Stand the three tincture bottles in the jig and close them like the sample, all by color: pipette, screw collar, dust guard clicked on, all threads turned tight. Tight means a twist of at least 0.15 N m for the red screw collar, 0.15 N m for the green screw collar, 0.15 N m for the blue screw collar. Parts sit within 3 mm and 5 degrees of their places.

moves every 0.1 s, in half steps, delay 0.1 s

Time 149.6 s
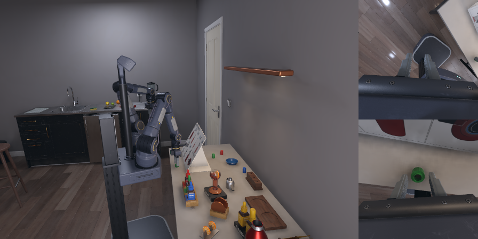C515 R489698642500600500531500405043e473565628 L433622734501600500577499436025e384544676

R498508498
hold
hold
R498498498500498498460
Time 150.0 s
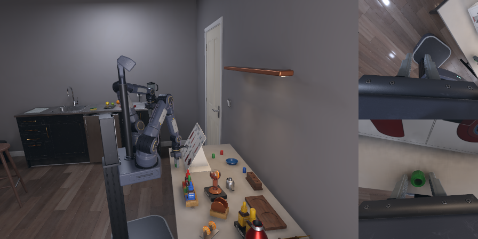C515 R489700642500600500532500405043e474566628 L433622734501600500577499436025e384544676

R498498498500498498460
R498498498500500500460
hold
R500500498500500500463
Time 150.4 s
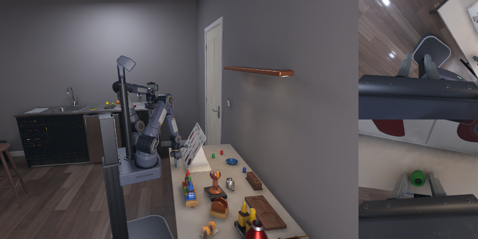C515 R488700642500600500532500405030e473566628 L433622734501600500577499436025e384544676

hold
hold
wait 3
R500484498500498500500
R501462496500492500500
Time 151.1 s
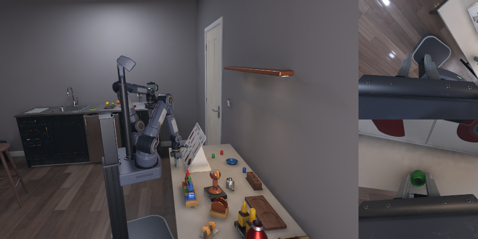C515 R489699642500600500532500405027e473565628 L433622734501600500577499436025e384544676

R501436486500476500500
R504416474500462500500
R508410455500454500500
R512420435500452500500
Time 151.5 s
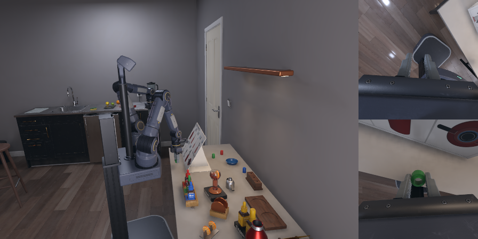C515 R489687640500600500548500412027e469556618 L433622734501600500577499436025e384544676

R515434421500450500500
R519444410500450500500
R521454404498450500500
R520462400498452500500
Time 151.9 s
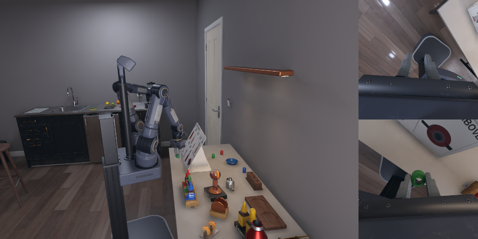C515 R493671624500600501577501436027e468545592 L433622734501600500577499436025e384544676

R520470398498452500500
R520476396498450500500
R522482396498450500500
R523484394500452500500
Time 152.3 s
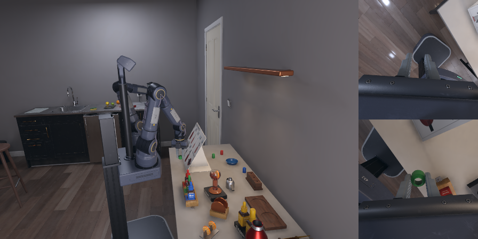C515 R497664601500600500595500469027e465543568 L433622734501600500577499436025e384544676

R521486392500450500500
R521486394498450500500
R523488394498450498500
R525490395498450498500
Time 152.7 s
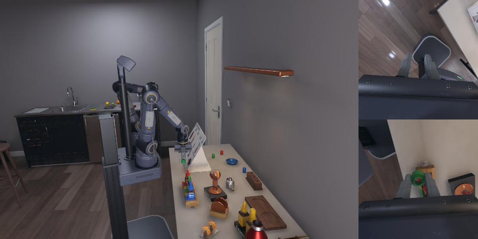C515 R502661578500600501600500507027e457544551 L433622734501600500577499436025e384544676

R524492397498452500500
R522494398498454500500
R519502410498458500500
R515508430498466500500
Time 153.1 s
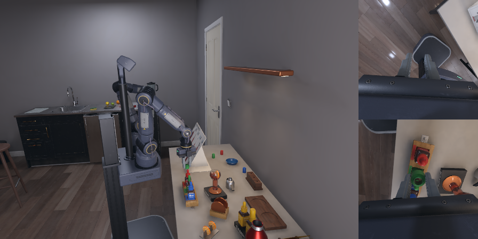C515 R507659553500600501589499546027e454545548 L433622734501600500577499436025e384544676

R511514457498478500500
R506516481500488500500
R501512494
hold
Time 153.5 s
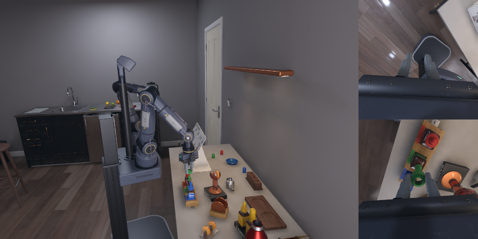C515 R509662545500600500581500559027e459545551 L433622734501600500577500436025e384544676

hold
hold
hold
R500498502
hold
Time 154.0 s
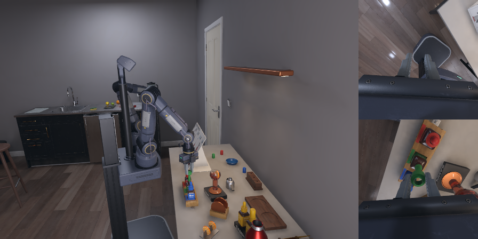C515 R509663545500600500581500559027e459545551 L433622734501600500577500436025e384544676

R498500502
R498500502
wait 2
R500512502
R500526502e536500524
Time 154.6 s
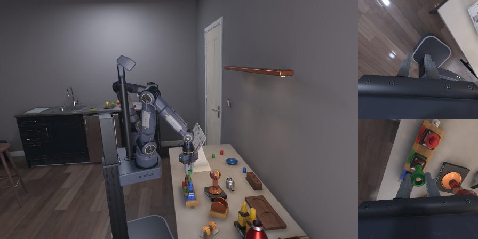C515 R509663546500600500581500559027e459545550 L433622734501600500577500436025e384544676

R500538502498500500500
R500542500
R497538497
R498530500
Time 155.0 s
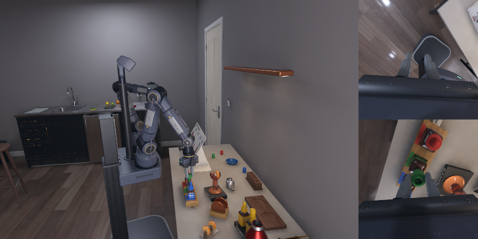C515 R509670546500600500581500559027e469546556 L433622734501600500577500436025e384544676

R498522500
R498518500
hold
R500504500
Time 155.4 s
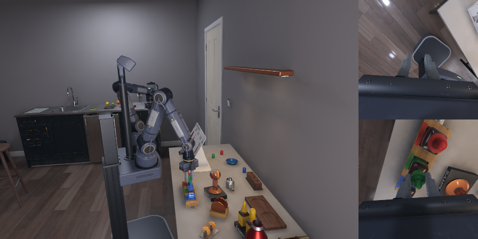C515 R509676546500600500581500559027e475548557 L433622734501600500577499436025e384543676

hold
hold
R500504500500546500500
R500504500500592500500e516502528
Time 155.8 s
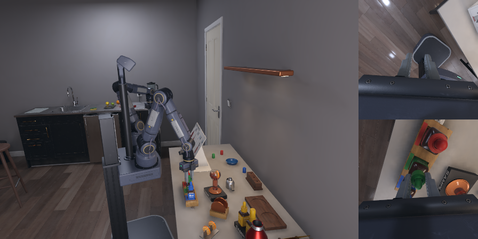C515 R509676546500600500588500548027e476548558 L433622734501600500577499436025e384544676

R500504500500610500500
R500504502500610500500
R498504502500610500500e523504538
R498504502500610500500
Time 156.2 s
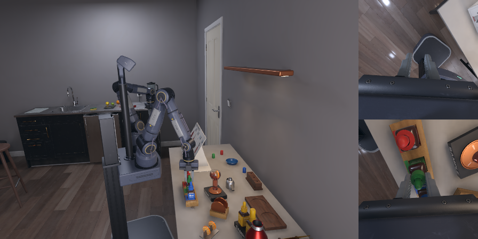C515 R509676546500600500595500468027e479548566 L433622734501600500577500436025e384544676

R500504502500610500500
R500504502500610500500e525510546
R500504502500610498500
R500504502500612498500e528516551
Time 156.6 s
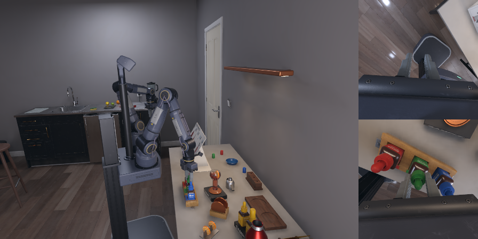C515 R509676546500600500549500413027e483549573 L433622734501600500577500436025e384543676

R500504500500608500500
R500504502500610500500
R500504502500610500500e527526553
R500504502500612500500e531532558
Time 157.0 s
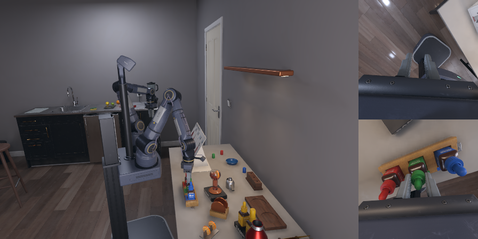C515 R509676546500600499470499405027e488552584 L433622734501600500577500436025e384543676

R500504500500610500500
R500504500500610500500e531538554
R500504500500612498500
R500502502500612500500e530544551
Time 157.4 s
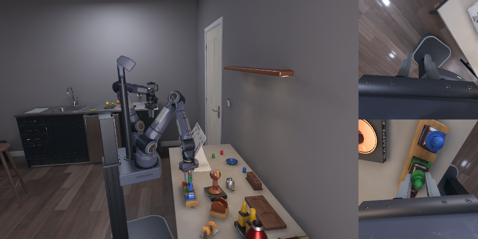C515 R509676546500600500405500467027e495561598 L433622734501600500577500436025e384544676

R502502500500610500500
R500502500500610500500e524544542
R500502500500610498500
R500502500500612498500e521544535
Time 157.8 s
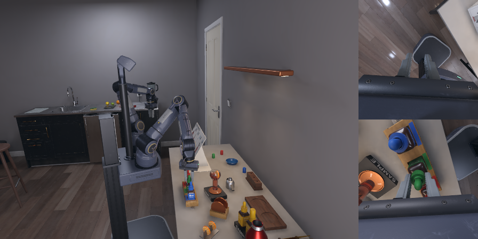C515 R509676546500600500407500537027e499568606 L433622734501600500577500436025e384544676

R500502500500612498500
R500502500500608500500
R500502500500592500500e514534521
R500502500500576498500
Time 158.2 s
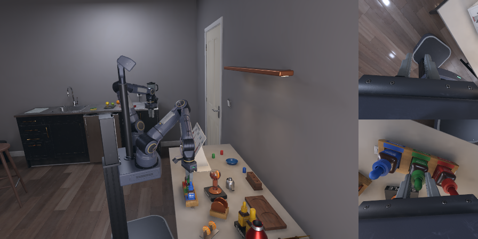C515 R509676546500600500463500593027e503577612 L433622734501600500577500436025e384543676

R500502500500542498500
R500502500500516500500
hold
hold
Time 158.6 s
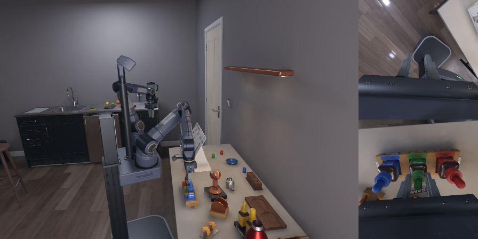C515 R509677546500600500489500599027e505580614 L433622734501600500577500436025e384543676

R500502500500500500512
hold
hold
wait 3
R498498500500492498500
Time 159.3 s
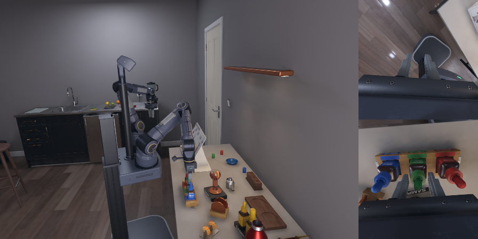C515 R509677546500600500489500599039e505580614 L433622734501600500577500436025e384543676

R498498500500454498500e493486494
R498498500500414500500
R498498500500396500500
R498498500500392500500e485462474
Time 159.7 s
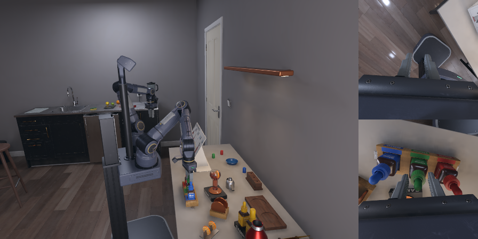C515 R509677546500600500457500590039e503577612 L433622734501600500577500436025e384544676

R498500500500392500500
R498500500500392500500
R498498500500394500500e480462467
R498498500500392500500
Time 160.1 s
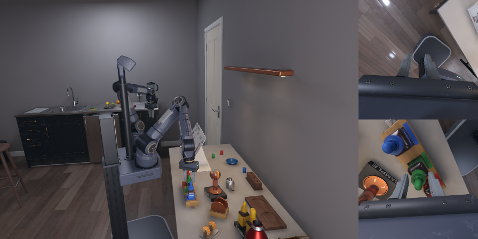C515 R509677546500600500402500520039e499566604 L433622734501600500577500436025e384543676

R498500500500392500500
R498500498500394500500e477466456
R497498497500394500500
R498498498500396500500
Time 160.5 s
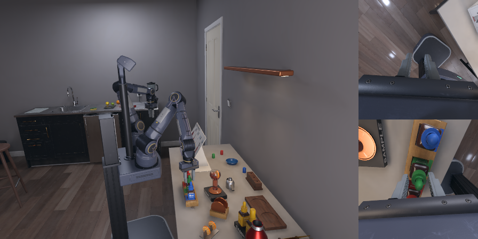C515 R509677546500600500419500442039e493558593 L433622734501600500577500436025e384544676

R498500500500394500500e476470452
R498500500498392500500
R498498500500392500500
R498498498500394500500
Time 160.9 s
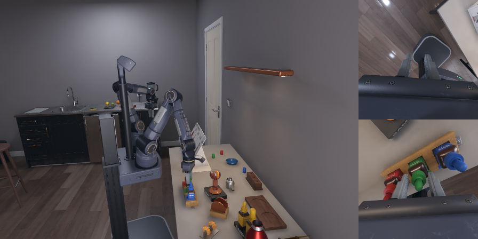C515 R509677546500600500477500403039e489553585 L433622734501600500577500436025e384544676

R498500498500396500500e481486457
R498500500500398500500
R500498500500410500500
R500498500500428500500
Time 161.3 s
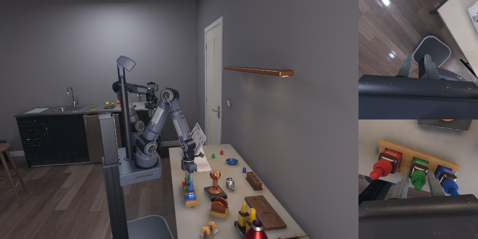C515 R509677546500600500554500416039e484550574 L433622734501600500577500436025e384544676

R498498500500460500500
R498500500500488500500
hold
R498500500500502500461
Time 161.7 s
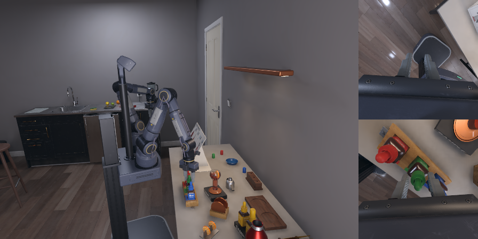C515 R509677546500600500580500440039e481549569 L433622734501600500577500436025e384544676

hold
hold
hold
hold
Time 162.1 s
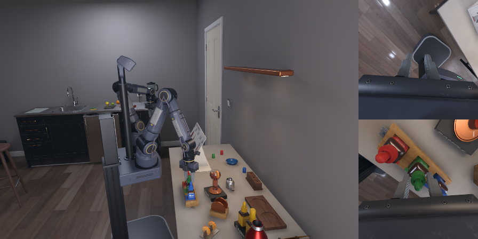C515 R509677546500600500579500439028e481549569 L433622734501600500577500436025e384544676

hold
R500498500500508500500
R498498500500544500500
R498500500500586500500e520508541
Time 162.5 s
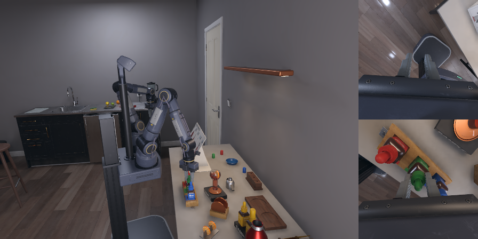C515 R509677546500600500578500437028e482549570 L433622734501600500577500436025e384544676

R498500500500604500500
R498500502500604500500
R498500500500608500500e527518555
R498500500500608500500
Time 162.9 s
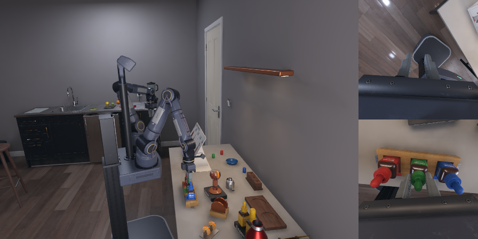C515 R509677546500600500507500400028e487552582 L433622734501600500577500436025e384544676

R498500502500606500500
R498500502502604500500e529530553
R498500500502608500500
R498500500502608500500
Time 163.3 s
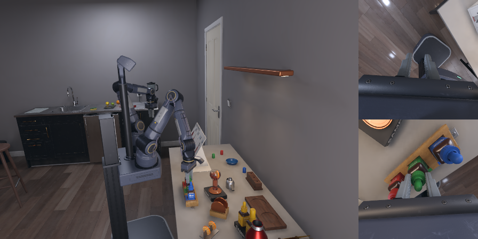C515 R509677546500600500432500427028e494558594 L433622734501600500577500436025e384543676

R498500502500608500500
R498500502500606500500e524540548
R498500500500608500500
R498500500502606500500e523542538
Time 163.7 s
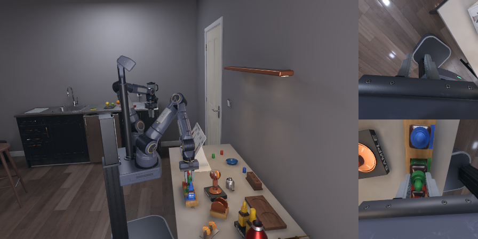C515 R509677546500600499400500500028e499567604 L433622734501600500577500436025e384543676

R498500500502606500500
R498500500500608500500
R498500500500608500500e518540530
R498500500500606500500
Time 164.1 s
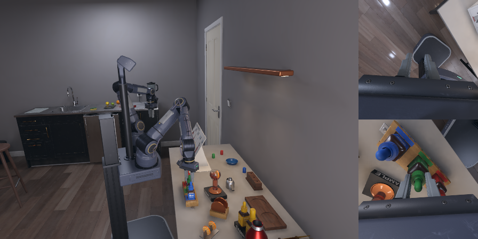C515 R509677546500600500432500573028e503576611 L433622734501600500577500436025e384544676

R498500500500590500500
R498500500500572500500e509526514
R498500500500540500500
R498500500502514500500
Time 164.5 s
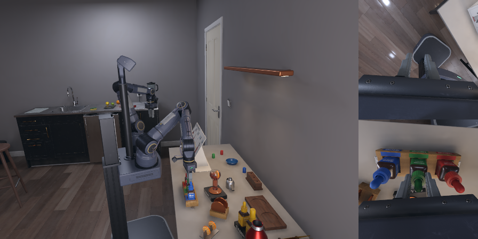C515 R509677546500600499483501599028e505580614 L433622734501600500577500436025e384543676

hold
hold
R498500502500500500511
hold
